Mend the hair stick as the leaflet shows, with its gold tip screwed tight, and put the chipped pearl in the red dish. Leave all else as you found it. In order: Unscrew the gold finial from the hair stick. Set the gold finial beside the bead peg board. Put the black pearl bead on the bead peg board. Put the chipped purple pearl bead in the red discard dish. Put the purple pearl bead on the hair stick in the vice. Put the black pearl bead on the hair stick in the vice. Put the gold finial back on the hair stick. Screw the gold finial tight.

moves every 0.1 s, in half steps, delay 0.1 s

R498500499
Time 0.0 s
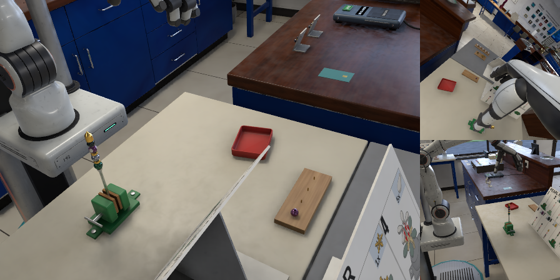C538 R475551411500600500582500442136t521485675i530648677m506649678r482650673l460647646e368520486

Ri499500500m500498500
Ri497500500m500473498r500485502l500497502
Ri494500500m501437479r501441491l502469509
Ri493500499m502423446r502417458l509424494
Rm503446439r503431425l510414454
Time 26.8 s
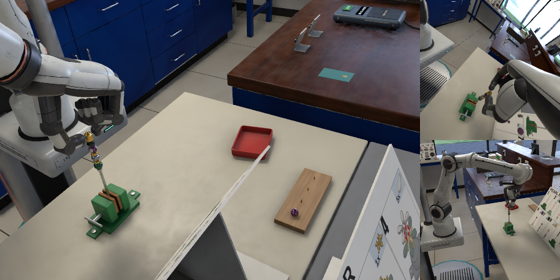C538 R445599383500600500557500582007t524546654i525585657m509563591r486560580l469559573e390526448

R497498501500516500500m499500508l500499505
R498498499500542500500m500499507r500500503l500500504
R496498499498566499500m500499505l501500502
R496500501498584499500m500500503r500500503l501500502
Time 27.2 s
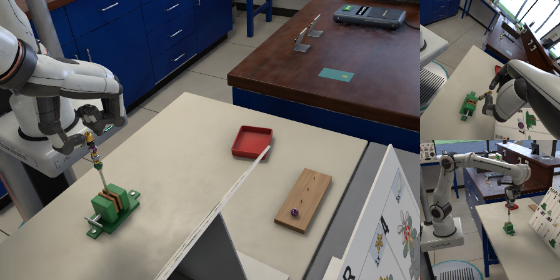C538 R445599383499600501569500573007t524546654i525587657m509562602r486558587l469556581e388525450

R495498503499592497500r500500503l501500502
R496496501497592497500r500500503l500500502
R496496501494586498500r500500503
R496498501494580498500r500499502l501499501
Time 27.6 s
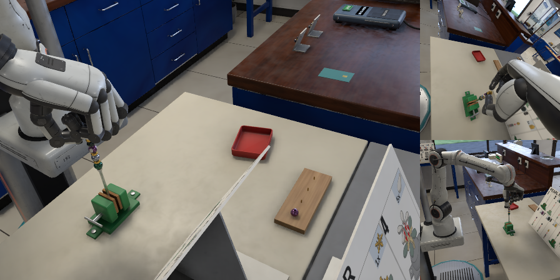C538 R444599383499600502599501517006t524547654i525587657m509561605r486558592l470556583e381520468

R497498503494572498500
R497498503496566499500
R497498501496560499500
R497500501496554501500
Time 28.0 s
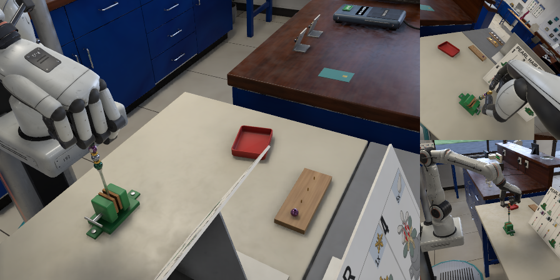C538 R443599383500600502592501461006t524547654i525587657m509561605r486557593l470555584e375519485

R497500503496550501500
R497498503497548501500
R497498501497548501500
R499498502497548501500
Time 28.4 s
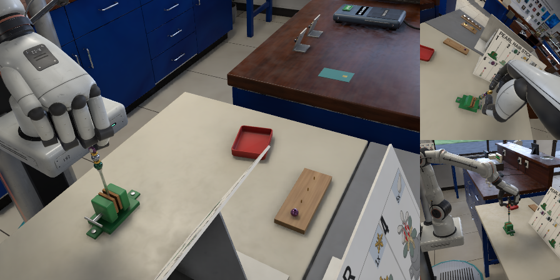C538 R443599383500600501571501429006t524547654i525587657m509561605r486557593l470555584e370521493

R499498502497548501500
R499500502497546501500
R499500502497546501500
R499500502499552502500
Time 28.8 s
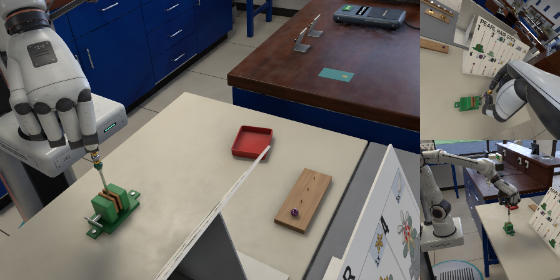C538 R442599383500600501541501409006t524547654i525587657m509561605r486557593l470555584e366521495

R499500502499556502500
R500498500499558502500
R500498500499570504500
R499500502499586504500
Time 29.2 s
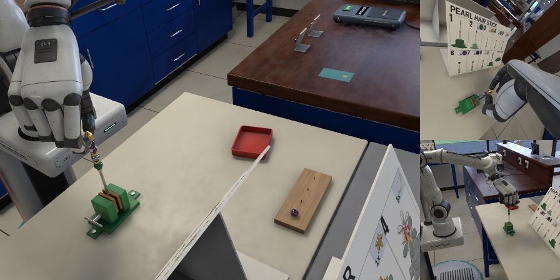C538 R442599384501600501501501400006t524547654i525587657m509561605r486557593l470555584e366521491

R501502503501598504500
R502502501501602503500
R504502501501606503500
R503502503503604505500i500499499
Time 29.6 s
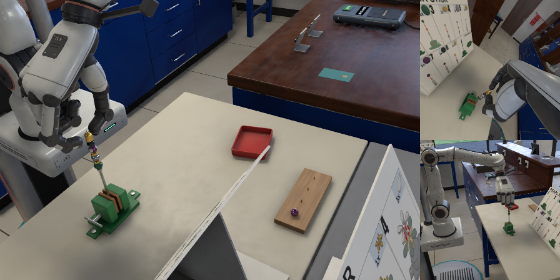C538 R442599384502600499435501424006t524547654i525587657m509561605r486557593l470555584e379519478

R504502501503592503500t500505500i501494499
R502504501503574503500
R499502502503548503500
R500502500504522501500t500498500i500495500
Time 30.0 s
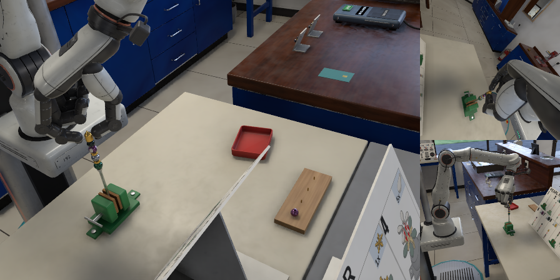C538 R443599385501600499402500482001t524549655i526583656m509561605r486557593l470555584e396523463

R498500499502490501500
R496500501502458501500t500499500i500500499
R496498501500428500500t500503499i500499498m500500499r500500498l500501499
R496498499501410498500t501505498i501497498m500500495r500500496l500500496
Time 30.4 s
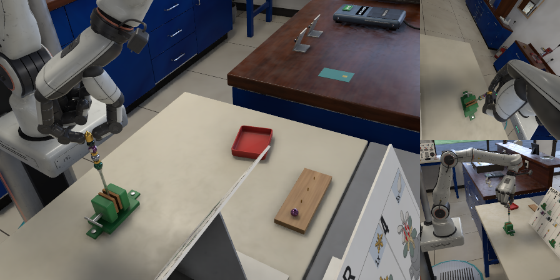C538 R443600385500600500403500477002t524548655i526581657m509561605r486557593l470555584e396523463

R496496501501398498500t501507497i501495498r500500496l501500496
R496496501499396497500t501506498m500500495r500500496l501501496
R496496499497396497500m500500496r500500496l501501496
R498498499497398497500i501495498m500500496r500500496
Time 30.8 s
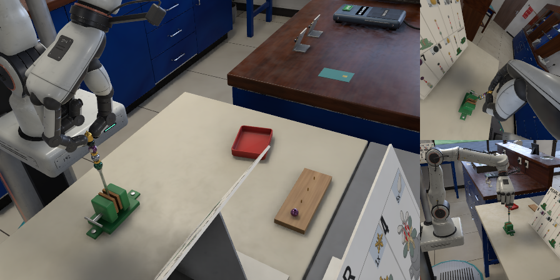C538 R443600384499600502442501419000t525551654i526580655m509562600r486557589l470556580e379519478

R498498499497408495500t500505498m500500496r499501496l500501497
R498496499499428496500m500500496r499501496l500501497
R500498500499442497500m500500496r500501496l500501497
R500498500497444497500m500500496r500501497l500501497
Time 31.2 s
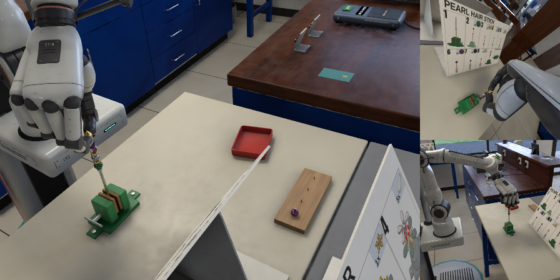C538 R442600383499600502505502400000t525551654i526580656m509562594r486558584l470557576e367520490

R500496500497448495500
R498498499499450496500m500502498r499502498l500501498
R498498499499454497500
R500498500499454497500
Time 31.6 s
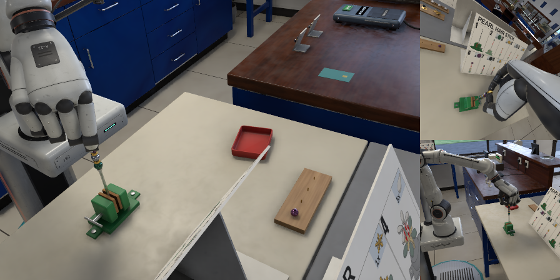C538 R443600383499600501544501410000t524551654i526580656m509562590r486559581l469559573e366521494

R500498500501452498500m500501499r500502499
R500498500501452496500
R500498500501452496500
R500498500501452498500
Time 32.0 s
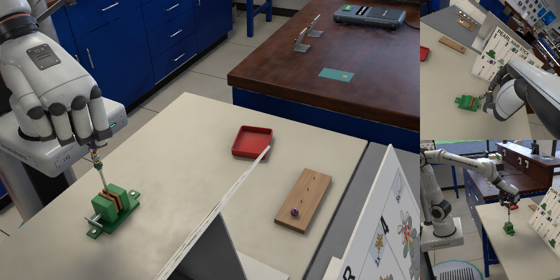C538 R443600383499600500576501435000t524551654i526580656m509564589r486561579l469559572e371520492

R502498501501448498500
R502496501501440498500
R502498501503436499500
R502498501503432499500
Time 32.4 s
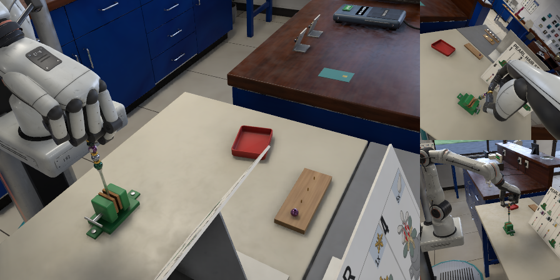C538 R443600383499600499594500466000t524551654i526580656m509564589r486561579l469559572e375519485

R501498503503426499500
R501498503504416499500
R501498503504412501500
R501496503504410501500
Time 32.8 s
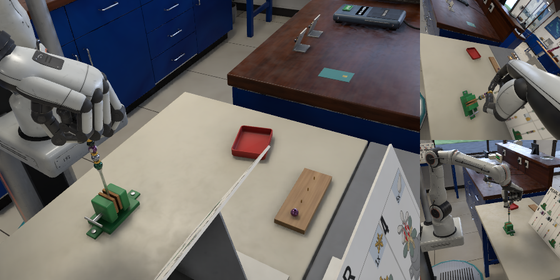C538 R444600383500600498597500523000t524551654i526580656m509564589r486561579l469559572e381520468

R501496503504414501500
R501496503505426504500
R501494504505448504500
R501496503503478503500
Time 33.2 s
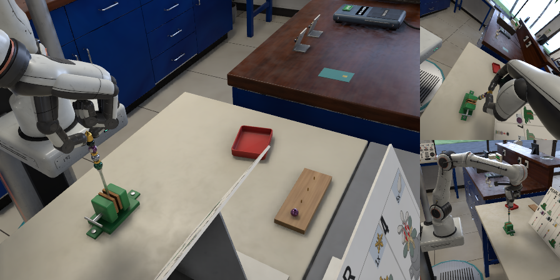C538 R444599383501600498565500576000t524551654i526580656m509564589r486561579l469559572e388525451

hold
R499494502501500503500
hold
hold
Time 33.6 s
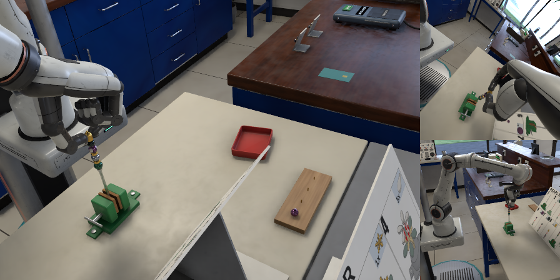C538 R445599383500600500557500582000t525551655i526580656m509564589r486561579l469559572e390526448

R499498502500500500500
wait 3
Rt500503499i500497498
Rt500501500i500499500
Rt500499500i500501500
Rt500498500i500502500
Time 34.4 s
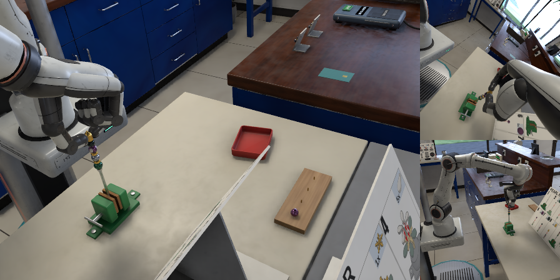C538 R445599383500600500557500582001t525550655i526580657m509564589r486561579l469559572e390526448

Rt500498499i500502499
Rt500498499i500503499
Rt500497500i500503500
Rt500499500i499503500m500499505r500498503l501498503
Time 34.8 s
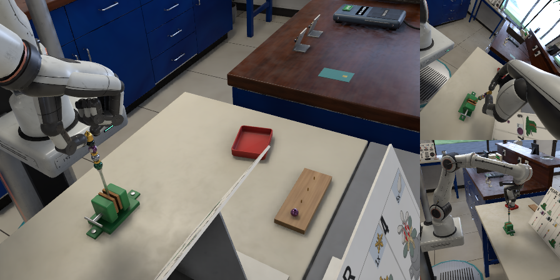C538 R445599383500600500557500582005t524547654i526583656m509564589r486561579l469559572e390526448

R497498501500510500500m500498510r500499505l500498504
R497498501500534500500i499502501m500497511r501495507l500498508
R496496501500560500500m500497507r500498508l500499507
R496496501500580500500m500499505r499500506l501499503
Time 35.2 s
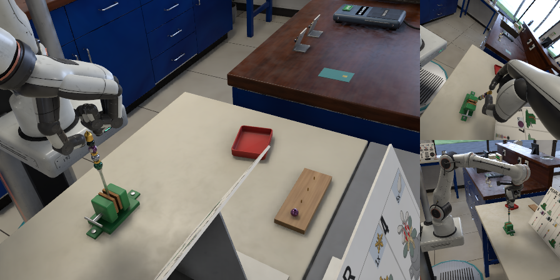C538 R445599383499600500570500571006t524546654i525587656m509561599r487557586l469556578e389525450

R496498501498590499500r499501505l501500502
R496498501496590499500m500501503r500500503l501500502
R496496501494590498500m500501502r500500503
R496496501494584498500m500501502r500500502l500500502
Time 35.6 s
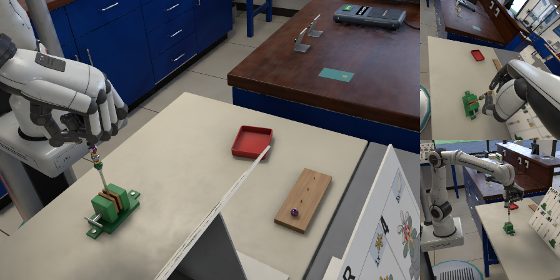C538 R444599383498600502599501513006t524547654i525587657m509561603r486557592l470556582e381520466

R497498503495572496500l500500502
R497498501494566498500
R497498501496562499500
R497498501496554499500
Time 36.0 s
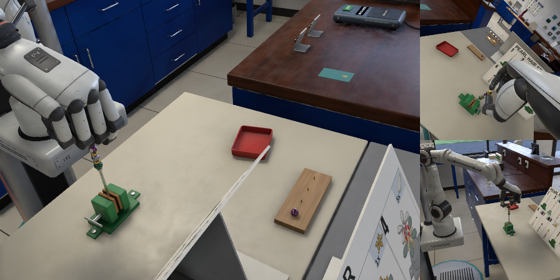C538 R443599383500600502591501460006t524547654i525587657m509561605r486558594l469556584e375519484

R497500503496550501500
R499498504497550501500
R499498502497550501500
R499500502497548501500
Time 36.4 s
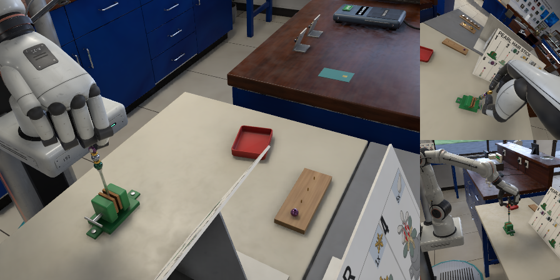C538 R443599383500600502569501428006t524547654i525587657m509561605r486558594l469556584e370521493

R499498502497546501500
R499498502497546501500
R499498502497548501500
R499500502499552504500
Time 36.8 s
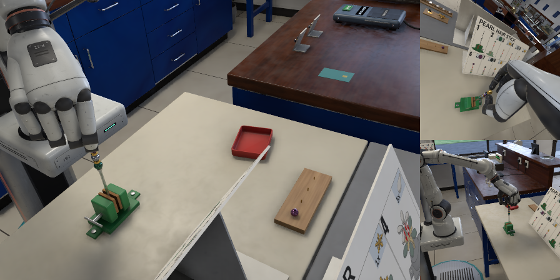C538 R443599383501600501539501408006t524547654i525587657m509561605r486558594l469556584e366521495

R499500502499554504500
R500500500499556502500
R500500500499564502500
R499500502499582504500
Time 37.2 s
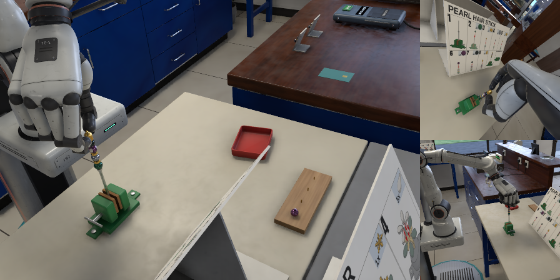C538 R442599384502600501498501400006t524547654i525587657m509561605r486558594l469556584e365521491

R501500503501596504500
R502500501501600504500
R502502501501602504500
R503502503503602503500
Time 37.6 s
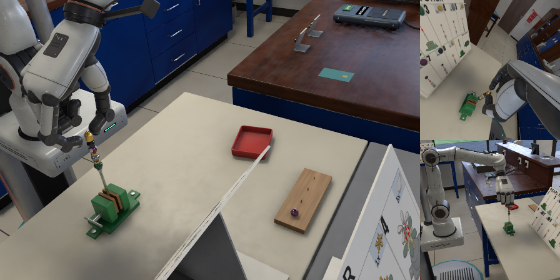C538 R442599384502600499432500426006t524547654i525587657m509561605r486558594l469556584e378519479

R503504503503596503500t500504501i501495500
R502504501503582503500
R502502501503560503500t500504500i501494500
R500502500504528501500t500499500i500494500
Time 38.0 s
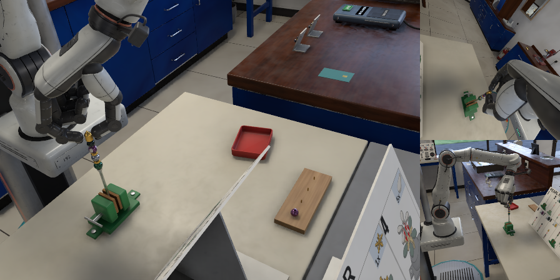C538 R443599385501600499401500484001t524549655i526583657m509561605r486558594l469556584e395523464

R498502499502498501500t500498499i500494499
R496500501502466501500t500501499i500499499
R497498501502440501500t501505498i501498498m500500498r500500497l501500498
R497498501500416500500t501507498i501496497m500500495r500500496l501501496
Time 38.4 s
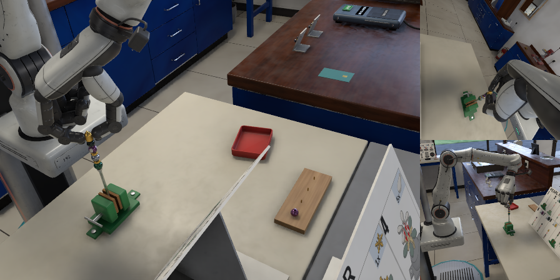C538 R443600384500600500403500474001t524549655i526580657m509562605r486558594l469556584e397523463

R496498499501400498500i501495497r500500496
R496496499501394498500i501494497m500500495r500500496l501501496
R496496499499398497500m500500496r500500496l501501497
R498498499497398497500m500500496r500501496l501501497
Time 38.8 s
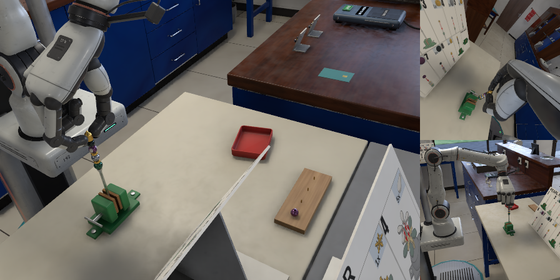C538 R443600384499600502446501416000t524551654i526579656m509562599r486558588l470557579e381519476

R498498499497406495500m500500496r500501496l500501497
R500498500499420496500m500500496r500501496l500501497
R500498500497434497500i501495498m500500496r500501496l500501497
R499498502497442497500m500501496r499501496l500501497
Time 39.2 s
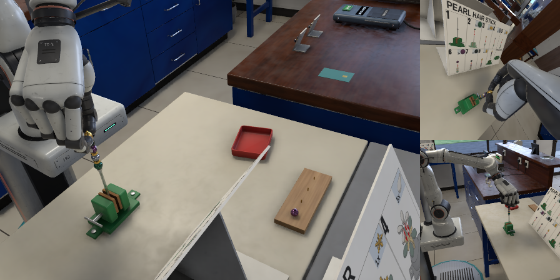C538 R443600383499600502508502400000t524551654i526580656m510562593r486559583l470559575e367520489

R499498502499446496500
R500498500499450496500m500502498r499502498
R500498500499452497500
R500498500499454497500
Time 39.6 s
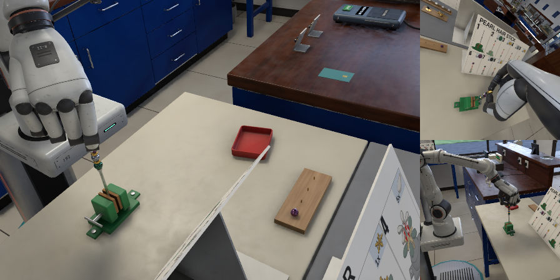C538 R443600383499600501547501412000t524551654i526580657m509564590r485560580l469560573e366521494

R500498500501454498500
R500498500501452498500
R500498500501452498500
R502498501501450496500
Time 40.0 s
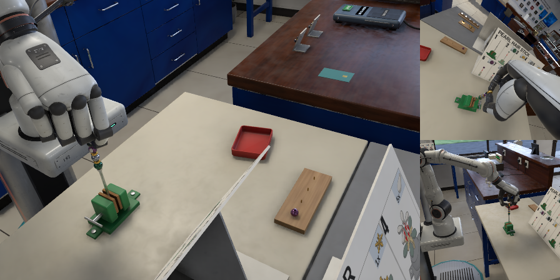C538 R443599383499600500575501433000t524551654i526580657m510564589r485561580l469560573e370521493

R502498501501448496500
R502498501501444498500
R501498503503438499500
R501498503503432499500
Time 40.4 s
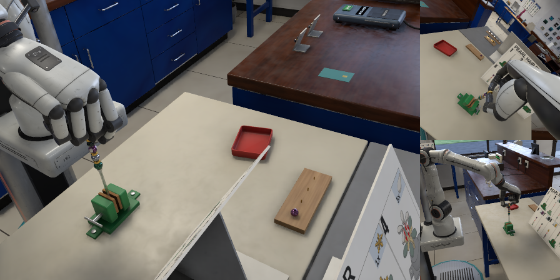C538 R443599383500600499595500469000t524551654i526580657m509564589r485561580l469560573e374520486

R502498501502426501500
R501498503502418501500
R501498503504412501500t502506497i501493497r500501499
R501498503504408501500
